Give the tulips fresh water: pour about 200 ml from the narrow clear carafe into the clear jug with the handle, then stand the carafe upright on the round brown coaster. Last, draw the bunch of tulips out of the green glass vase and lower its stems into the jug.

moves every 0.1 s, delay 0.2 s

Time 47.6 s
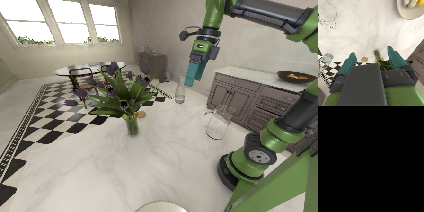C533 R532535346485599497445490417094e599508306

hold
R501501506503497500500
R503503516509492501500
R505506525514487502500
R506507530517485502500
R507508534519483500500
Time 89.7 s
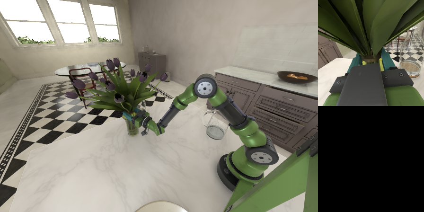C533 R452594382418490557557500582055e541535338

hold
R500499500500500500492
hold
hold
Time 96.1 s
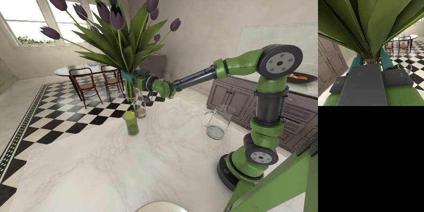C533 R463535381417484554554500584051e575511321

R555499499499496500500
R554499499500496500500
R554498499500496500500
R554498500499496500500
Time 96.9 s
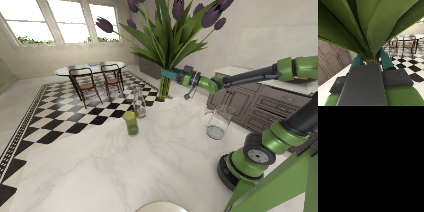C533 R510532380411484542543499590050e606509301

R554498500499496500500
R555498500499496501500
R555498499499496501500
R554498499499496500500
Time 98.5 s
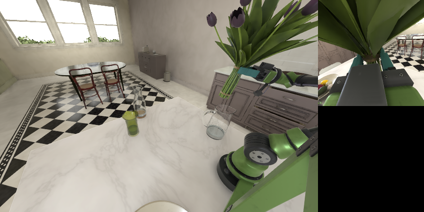C533 R591530377404483522522500597050e635523290

hold
R500499501499500499500
hold
R500499500500500500500
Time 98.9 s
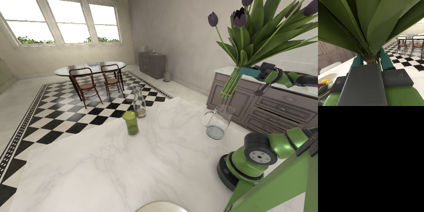C533 R592530377404484522522500598050e635523290

hold
hold
hold
hold
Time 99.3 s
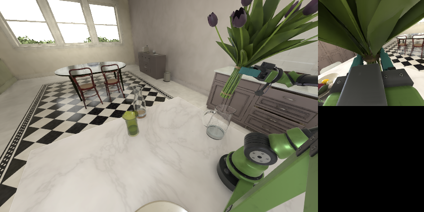C533 R593530377404484522522500598050e635523290

hold
hold
hold
hold
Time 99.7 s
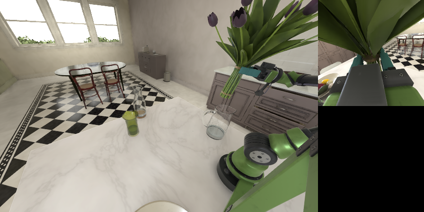C533 R593530377404484522522500598050e635523290

hold
hold
hold
hold
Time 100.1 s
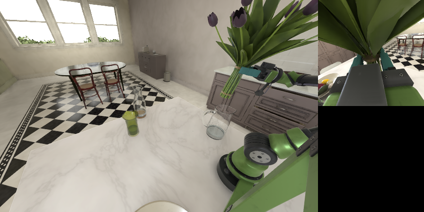C533 R593530377404484522522500598050e635523290

hold
hold
hold
hold
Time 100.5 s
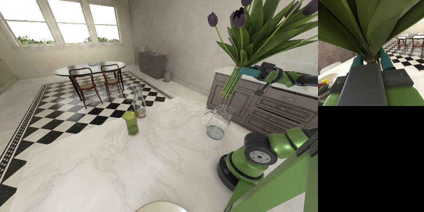C533 R593530377404484522522500598050e635523290

hold
hold
hold
hold
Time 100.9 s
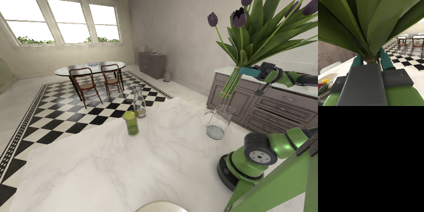C533 R593530377404484522522500598050e635523290

hold
hold
hold
hold
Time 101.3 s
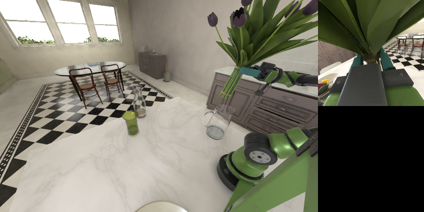C533 R593530377404484522522500598050e635523290

hold
hold
hold
hold
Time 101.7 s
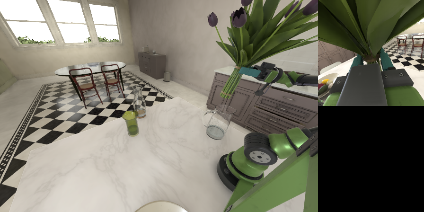C533 R593530377404484522522500598050e635523290

hold
hold
hold
hold
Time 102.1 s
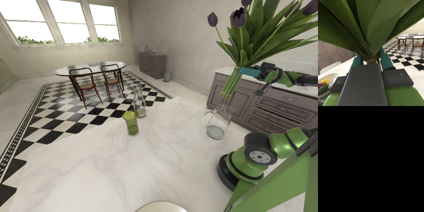C533 R593530377404484522522500598050e635523290

hold
hold
hold
hold
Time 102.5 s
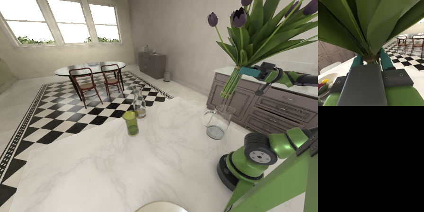C533 R593530377404484522522500598050e635523290

hold
hold
R501508500500500499500
R502518500499500497500
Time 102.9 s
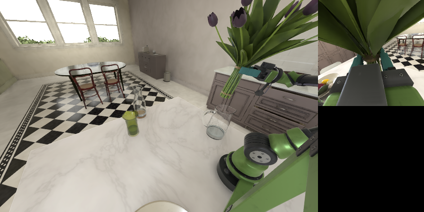C533 R593530377404484522522500598050e635523290

R503530501499500495500
R504539501499500494500
R504544500498500495500
R504546499498500496500
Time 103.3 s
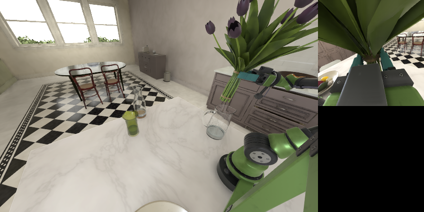C533 R593537378403488522522500598050e635523291

R503545499
R503544499
R503543499
R502542498
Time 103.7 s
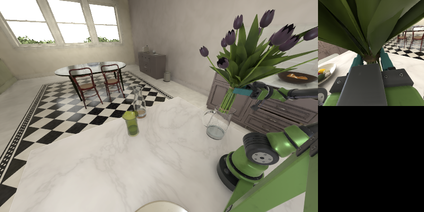C533 R595557377403494522522500598050e639524297

R502535498
R501528499
R501520500
R501514500
